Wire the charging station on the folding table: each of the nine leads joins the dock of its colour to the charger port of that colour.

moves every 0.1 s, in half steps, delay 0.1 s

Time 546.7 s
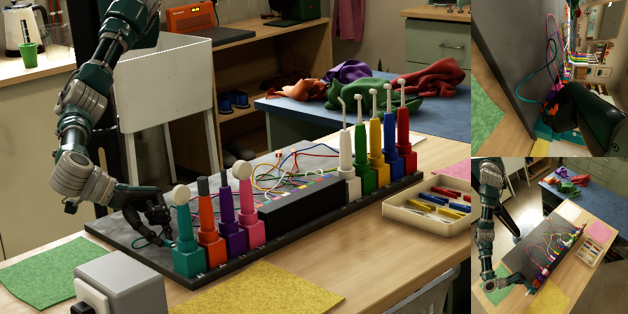C519 R449655589552570451568500573001t515536624i516559625m506545563r490543556l478542551e399605672

R515500485510512492500
R515498487508510494500
R512496493
hold
hold
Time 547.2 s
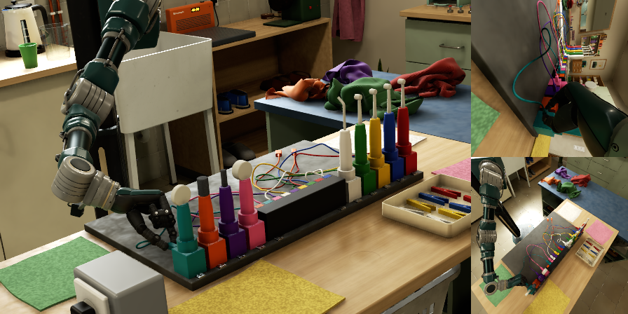C519 R452655586551571452573492568001t514535624i516559626m506545563r490543556l478542551e403603669

hold
hold
R504500498
R508500494
R510498494
R508498496
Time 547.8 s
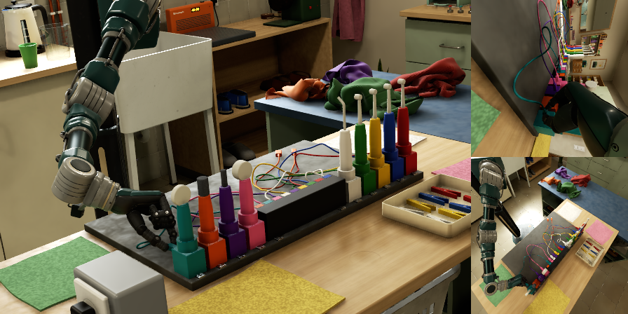C519 R452656585551571452573492568001t514535624i516559626m506545563r490543556l478542551e405603668

R504498498
R504496498t502513496i502487495
R506496500t502515495i502485494
R508498502t502518494i502483493
Rt503520492i503481492
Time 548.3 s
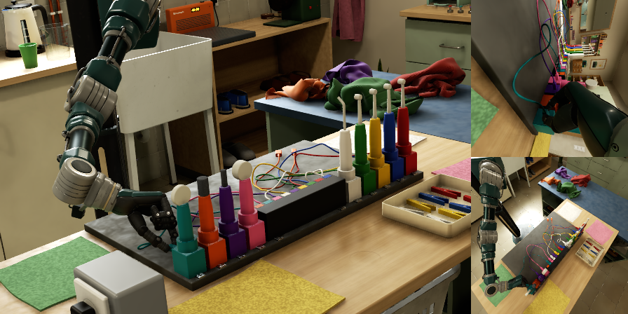C519 R452655584551571452573492568001t515535624i516558625m506545563r490543556l478542551e406601667

R506500500t503522491i504479491
R506498496t503523490i504478490
R508496496
R508496496
R508498496
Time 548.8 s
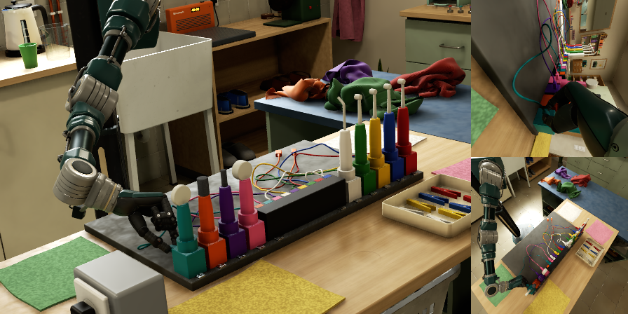C519 R453656584551572453573492568000t515536624i518558625m506545563r490543556l478542551e407601666

hold
R510496496
hold
hold
hold
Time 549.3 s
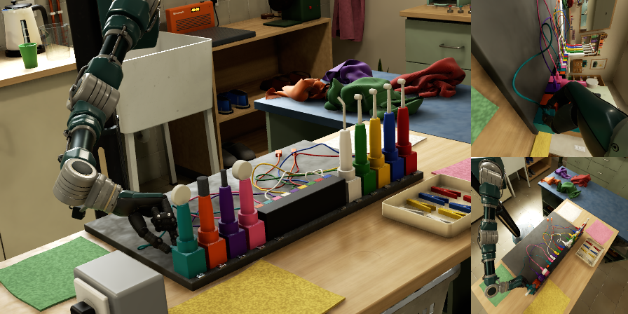C519 R453656583551572453573492568000t515536623i518558625m506545563r490543556l478542551e408600665

R510496496t504526489i503474488
R512496495t504531485i504470483
R512494493t505532485i505469483
R514494493t505532484
R514496491
